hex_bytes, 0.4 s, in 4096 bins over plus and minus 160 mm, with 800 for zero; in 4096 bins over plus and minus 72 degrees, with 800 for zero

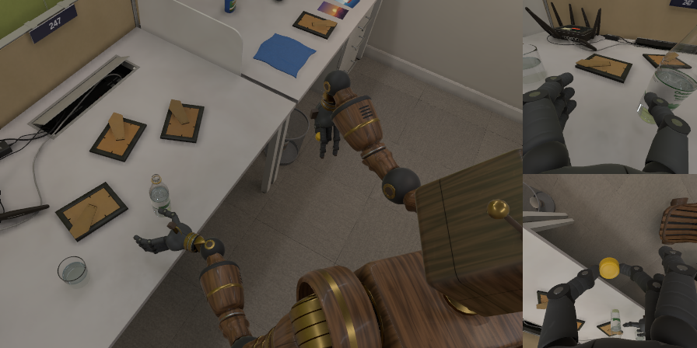R 295 1051 896, 0 100 0, 29 0 -96, 24, tips 0 -22 144, 23 77 146, 0 19 146, -23 77 146. L -244 1244 629, -87 24 42, 43 -2 90, 106, tips 0 63 145, 23 -61 147, 0 -61 147, -23 -60 146. Camera 2086, 8 82 57, 100 -9 0

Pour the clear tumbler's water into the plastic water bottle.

7EC7F98058008007FFED68008008008008008008008008008008008008CB3E197E97076278927C800800800800800800800800800800800800
